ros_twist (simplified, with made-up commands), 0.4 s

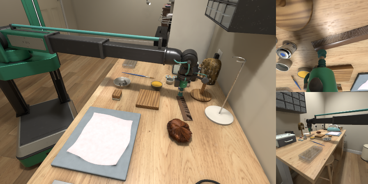R 812 678 759, 0 0 -100, 80 -60 0, 40. Camera 1188 177 1190, -68 44 -58, 53 85 3

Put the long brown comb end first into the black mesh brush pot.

twist: {linear: {x: 0.002, y: 0.002, z: -0.023}, angular: {x: 0.00, y: 0.00, z: 0.00}}
gripper: {position: 0.040}
